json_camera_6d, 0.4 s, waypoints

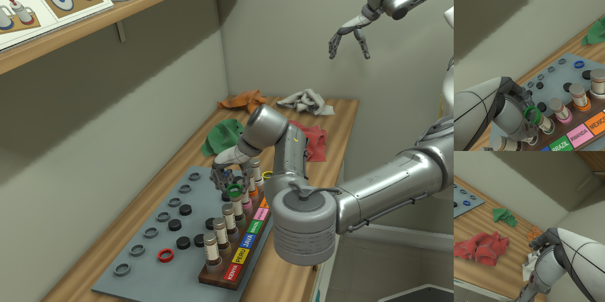R 436 -340 1521, 12 87 49, -86 -15 48, 104, tips 9 -10 133, 25 112 135, 7 113 135, -11 113 131. L 20 97 1139, 12 86 49, 92 9 -37, 34, tips 14 -25 134, 25 -74 135, 7 -76 135, -11 -47 60. Base. Camera 1602, -12 -86 -49
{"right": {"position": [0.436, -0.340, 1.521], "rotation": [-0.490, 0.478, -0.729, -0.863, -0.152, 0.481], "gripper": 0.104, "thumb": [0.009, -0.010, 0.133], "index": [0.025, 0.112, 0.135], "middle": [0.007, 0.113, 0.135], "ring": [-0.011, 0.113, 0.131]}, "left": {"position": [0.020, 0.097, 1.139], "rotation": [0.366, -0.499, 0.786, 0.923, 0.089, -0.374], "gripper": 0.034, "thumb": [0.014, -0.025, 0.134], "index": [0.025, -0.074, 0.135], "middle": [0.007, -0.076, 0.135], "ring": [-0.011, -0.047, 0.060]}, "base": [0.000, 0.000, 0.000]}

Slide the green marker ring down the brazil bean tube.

{"right": {"position": [0.436, -0.340, 1.521], "rotation": [-0.490, 0.478, -0.729, -0.863, -0.152, 0.481], "gripper": 0.104, "thumb": [0.009, -0.010, 0.133], "index": [0.025, 0.112, 0.135], "middle": [0.007, 0.113, 0.135], "ring": [-0.011, 0.113, 0.131]}, "left": {"position": [0.022, 0.120, 1.153], "rotation": [0.367, -0.498, 0.786, 0.923, 0.089, -0.375], "gripper": 0.019, "thumb": [0.015, -0.040, 0.131], "index": [0.025, -0.066, 0.134], "middle": [0.006, -0.067, 0.132], "ring": [-0.011, -0.047, 0.060]}, "base": [0.000, 0.000, 0.000]}
